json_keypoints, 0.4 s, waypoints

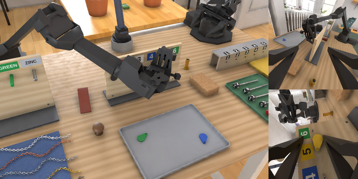R 340 37 125, -69 71 -13, 0 -17 -98, 44. L 301 181 185, 30 -91 -28, -92 -35 16, 66. Camera 906 -350 558, -70 32 -64, 41 91 1
{"right": {"points": [422.9, -48.4, 140.5, 339.9, 42.5, 156.5, 340.2, 31.4, 93.4]}, "left": {"points": [265.3, 290.5, 219.2, 261.4, 166.1, 192.0, 340.8, 196.2, 178.5]}}

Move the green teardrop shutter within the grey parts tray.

{"right": {"points": [432.5, -52.9, 147.4, 347.5, 37.0, 158.3, 352.8, 26.8, 95.3]}, "left": {"points": [264.9, 290.5, 219.2, 261.2, 166.0, 191.8, 340.6, 196.3, 178.7]}}
